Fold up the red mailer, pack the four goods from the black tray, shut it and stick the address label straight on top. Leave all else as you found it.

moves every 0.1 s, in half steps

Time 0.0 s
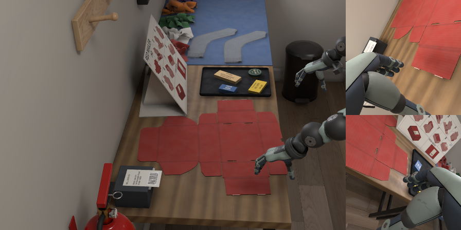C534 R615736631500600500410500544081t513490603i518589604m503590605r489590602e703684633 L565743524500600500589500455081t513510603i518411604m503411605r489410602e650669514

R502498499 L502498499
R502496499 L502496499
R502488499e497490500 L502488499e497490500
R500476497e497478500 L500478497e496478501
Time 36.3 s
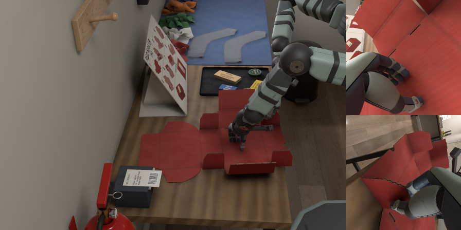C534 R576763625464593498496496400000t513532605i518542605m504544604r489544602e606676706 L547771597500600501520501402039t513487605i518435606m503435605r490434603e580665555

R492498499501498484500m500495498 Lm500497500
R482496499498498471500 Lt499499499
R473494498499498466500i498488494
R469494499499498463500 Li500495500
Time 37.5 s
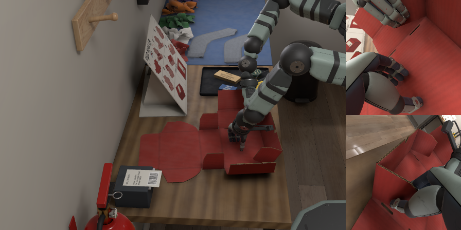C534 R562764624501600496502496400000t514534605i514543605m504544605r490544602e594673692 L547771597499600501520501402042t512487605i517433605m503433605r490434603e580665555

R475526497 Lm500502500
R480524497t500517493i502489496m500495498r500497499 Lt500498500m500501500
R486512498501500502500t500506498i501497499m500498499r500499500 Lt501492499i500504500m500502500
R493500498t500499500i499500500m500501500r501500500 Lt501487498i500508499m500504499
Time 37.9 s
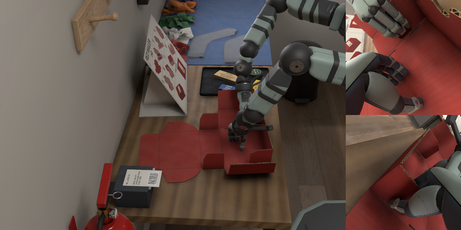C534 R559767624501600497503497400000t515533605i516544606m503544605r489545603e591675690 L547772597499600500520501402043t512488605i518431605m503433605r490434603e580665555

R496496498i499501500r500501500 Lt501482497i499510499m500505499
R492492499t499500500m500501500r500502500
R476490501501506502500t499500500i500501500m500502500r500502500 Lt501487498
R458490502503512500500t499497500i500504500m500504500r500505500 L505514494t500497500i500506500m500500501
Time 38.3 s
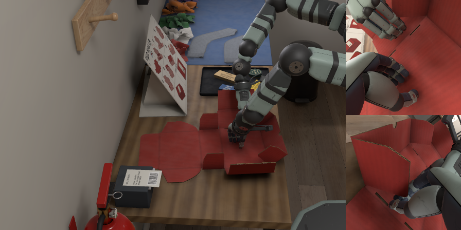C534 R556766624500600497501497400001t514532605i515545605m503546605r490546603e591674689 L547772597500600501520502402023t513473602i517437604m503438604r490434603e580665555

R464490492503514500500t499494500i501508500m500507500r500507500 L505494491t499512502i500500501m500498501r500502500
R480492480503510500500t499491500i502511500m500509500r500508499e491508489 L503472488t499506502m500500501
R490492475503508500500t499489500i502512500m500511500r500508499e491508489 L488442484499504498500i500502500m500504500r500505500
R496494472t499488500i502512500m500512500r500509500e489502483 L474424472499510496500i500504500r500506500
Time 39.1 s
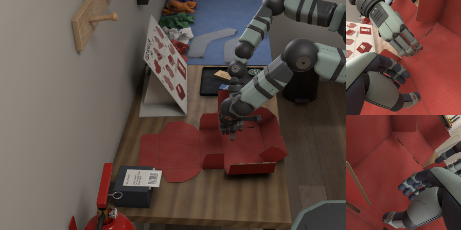C534 R549763614500600500489500401046t513510605i517568605m503569605r490568602e588674683 L537753585505600501510501400026t513479604i517440605m503441605r490442603e581657545

R504506449501508502500 L456476430502514493500t500497500m500501500
R506508442500510500500 L459486431502514493500t501491498i500506499m500503499
R510510437500512500500 L464502434502514493500t500502500i500501500m500501500
R509510440500510500500 L469514440504512495500
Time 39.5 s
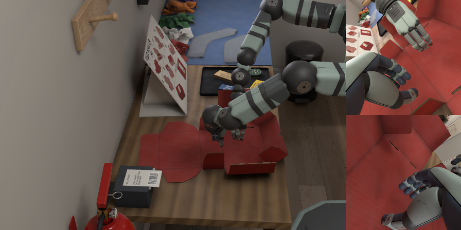C534 R550765602500600500481500402049t513508605i517570605m503570605r490571602e584676675 L527750570511599502499502400016t513472603i517444605m503443604r490442603e578670533

R506506462500506500500 L484512462502508496500m500499501
R503502488 L496504485
hold
hold
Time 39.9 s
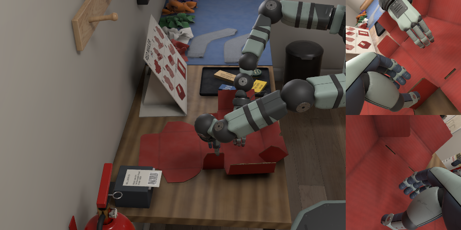C534 R550766597500600500479500402050t513508605i517570605m503570605r490571602e583677672 L525751565513599503496504400024t513479604i517442605m503442605r490442603e578678529

R501498502
hold
L506500501
R500498500 L507500502
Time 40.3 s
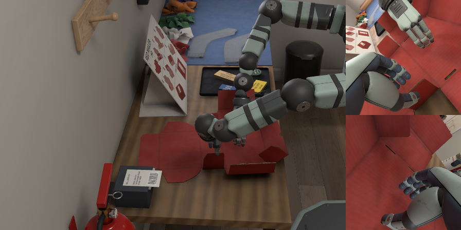C534 R550766597500600500479500402050t513508605i517570605m503570605r490571602e583677672 L525752565513599503496503400024t513479604i517442605m503442605r490442603e578678530

L505498504
hold
L504498502
hold
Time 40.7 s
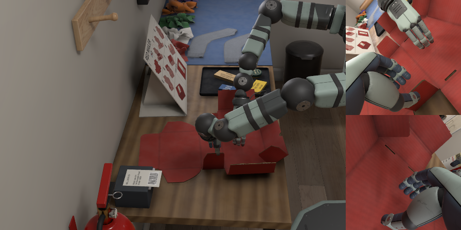C534 R550766597500600500479500402050t513508605i517570605m503570605r490571602e583677672 L525752566513599503496503400024t513479604i517442605m503442605r490442603e578678530

R503508500 L506506501t500497500i500502500m500504500r500504500
R507524500 L507520502501498502500t500495500i500504500m500505500r500505500
R507534500e496530495 L506532505
R504534499e496532495 L506536505t500498500i500501500m500501500
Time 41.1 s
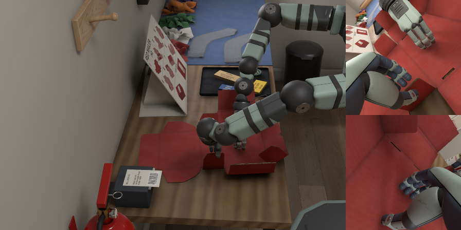C534 R551771597500600500479500402049t513508605i517569605m503570605r490571602e583680671 L525757566512599503497504400016t513475604i517446605m503447605r490447603e578680530

R503524500500498503500 L506526505t501489497i500506498m500504498
R504520505 Lt500499500i500502500m500501500
R504520505502500499500i500503500 Lt500493498i500504499m500503499
Ri501504500 L500502500t499505502i500497502m500499501
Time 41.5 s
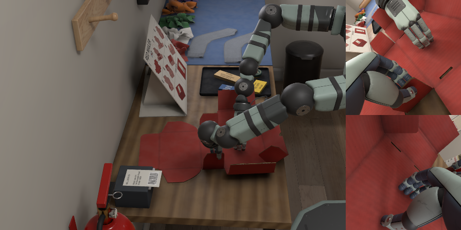C534 R551771596499600499480499402050t513507605i517568605m503570605r490571602e582682671 L526759567512599503497504400008t513469603i517449604m503449605r490447603e578683531

Rt499502499 Lt499500501i500501501m500502500r500504500
Ri501505500 Lt500500502i500502501m500504501r500506500
Ri500506501 Lt500496500i500506500
Rt499503500m500501501 Lt500495500i500506500m500505500r500506499
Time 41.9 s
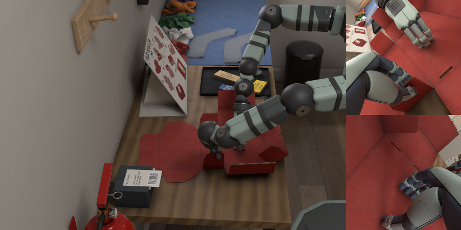C534 R551771596499600499479498402050t513507604i518568605m504570605r490571602e582682671 L526759567512599503497504400005t513469605i517451606m503452606r490452603e578683531

Ri500506501 Lt500494500i500506500m500506500r500506500
R504520505t498503501i501507500 Li500506500r500505500
L503500500501500504500t501494498i500505498m500502499r500505500
Rt498503501i501507500 L508502501501498514500t502482492i499510495m500504497r500503498
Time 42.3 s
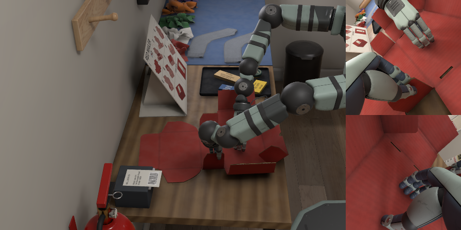C534 R551771596499600499479499402052t513507604i518573605m504570605r490571602e583682671 L526759567509600504497504400000t512468605i517457606m503456606r489457603e578682531

Ri500504500 L517502502501498524500t504472484i499514492m501506495r501505498
L524500502500498530500t505469483i499515492m501507496
Rt499509500i499497500m500499500 L528498501501496534500i499517492m501508496r501505498
Rt500516499i499492500m500496500 L532500498502496536500r501506497
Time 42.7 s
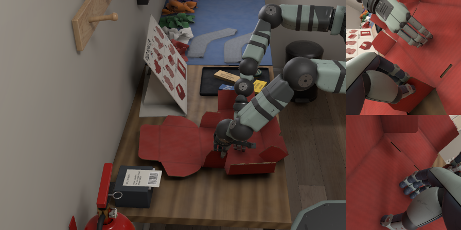C534 R551771596499600499480499402052t513507605i518573605m504570605r490571602e582682671 L530759567485599504498504400000t512466604i518456605m504456605r489456603e579666536

Rt501524496i499487499m500494499 L534504499502496532500
Ri499487499 L538506501500496526500e510466510
Rt501521496 L541512501499496516500
Rt500505499i500493499m500501500 L542516503
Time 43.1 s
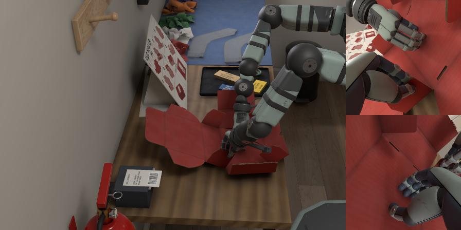C534 R551771595499600498480498402025t514528601i518566604m504564604r490571602e582682671 L536759567468595504501504400000t512466604i519457605m505456605r489457602e582657539

Rt499486503i500499501m500501501r500495500 L542524503499498498500
Rt498482503i500503501m500505501r500499500 L541530504499496496500
R503504510t499496502i500497501m500498501r500497500 L538536504
R503480510i500495501m500496501r500496500 L532542503501496494500
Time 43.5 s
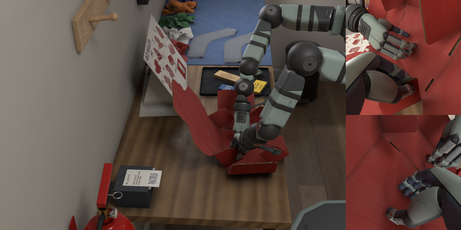C534 R551771597500600499480499402035t513519604i518567605m504566605r490568602e582682671 L543763568467595503502504400000t511466604i519457606m505456605r489456602e582657540

R508446514504498505500i500493500m500495500r500492500 L524542502
R520418525502492516500i500495500m500495500r500495500 L517538499
R531414540501486522500t500499500i500499500m500499500r500495500e532434558 L512530499499498498500
R537422548501484524500t501510498i499493499m500497499r500496500e541446567 L507520500
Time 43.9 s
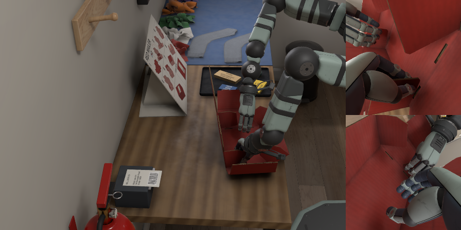C534 R555755603487599500487498401028t513521604i518561605m504561605r490561602e587670680 L546768568467595502504504400000t512466604i519456606m505456605r489456602e580660540

R544440557501486524500t500499500i500498500m500499500r500499500e550460575
R556464570501486524500t500502500i500497500m500498500r500498500e562480586 Lt507471484i497517491r501506497
R563478575501486524500t500511497i500493498m500495499
R562486574500488523500t499498501i500499500m500498500r500498500
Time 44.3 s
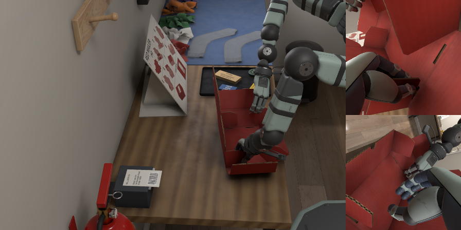C534 R566747619469595498497497400015t513528603i518554604m504557605r490559602e600664698 L546769568467595502504504400000t512466604i519456606m505456605r489457602e580660540

R541508554499492516500i500501500
R507544525500496507500
R486566505t500501500i500498500m500498500r500497500
R489568496i500496500m500496500r500495500
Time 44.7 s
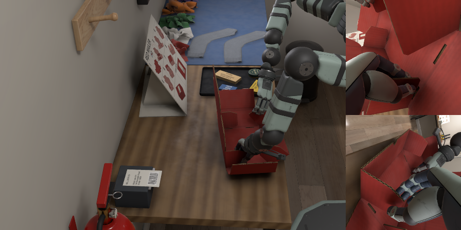C534 R567756624464593497500497400020t512524605i518556605m504556605r490557602e605670705 L546769568468595502504504400000t512466604i519456606m505456605r489457602e580661540

R499550496m500496500
R502522499t501507499m500499500 L500508497500498497500
Rt500500501m500499500
R502500499t500504499i500498500m500499500
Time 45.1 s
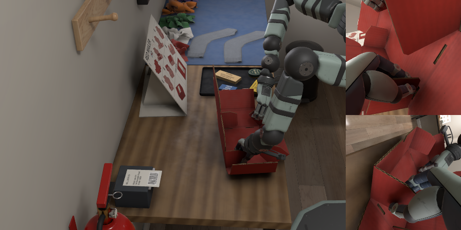C534 R567761624464593497500497400013t513528604i518553605m504554605r490553602e603674703 L546769568468595502504504400000t512466604i519456606m505456605r489457602e580661540

Rt501511496i500493498m500495499r500495500 Lt507470484i497518491m499507497
Rt502522491i499487496m500492498r500494500 L502508496
Rt503525488i499485494m500491497
Rr500495498
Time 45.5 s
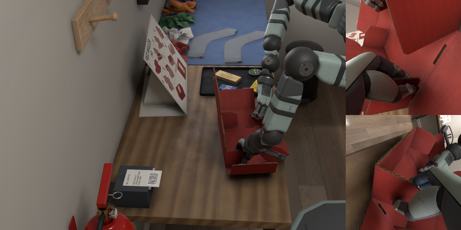C534 R567761624464593497500497400000t513536602i517546603m504548604r489550603e603674703 L546769568468595502504504400000t512466604i519456606m503456605r489457602e580660540

R493502498501500492500t503520490i500488495r501494497
R482508496500498477500m500494498
R472510496500496467500t503521489i499487495r501496499
R470512498499496463500
